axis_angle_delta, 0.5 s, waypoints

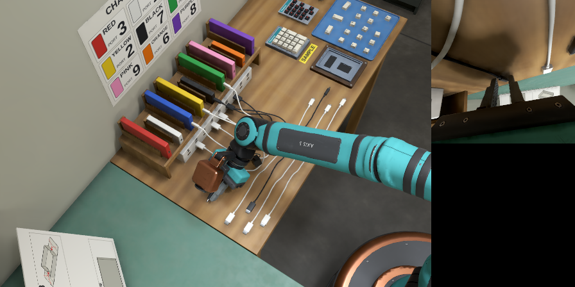R 715 89 16, 25 66 -71, -93 36 0, 23. Camera 380 472 1199, 30 -39 -87, -86 -51 -6

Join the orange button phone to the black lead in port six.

position: 0.1 0.0 0.0; rotation: -0.04 0.91 -0.42 0.1; gripper: 0.0
